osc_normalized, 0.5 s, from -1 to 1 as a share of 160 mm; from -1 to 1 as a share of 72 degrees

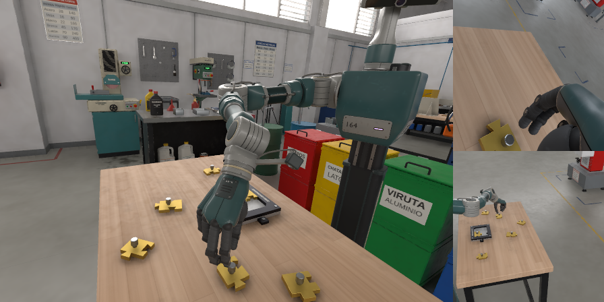R 660 -20 56, 0 2 -100, 94 34 0, 29, tips 15 25 125, 24 68 125, 6 69 125, -10 40 66, -21 39 59. Base. Camera 907 217 362, -66 -68 -31, -73 69 4

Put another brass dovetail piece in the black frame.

[-0.013, 0.052, -0.072, 0.000, 0.000, 0.000, 0.58, 0.001, 0.023, -0.001, 0.000, -0.021, 0.001, 0.000, -0.014, 0.004, -0.006, 0.000, 0.004, 0.004, 0.001, -0.001, 0.000, 0.000, 0.000]
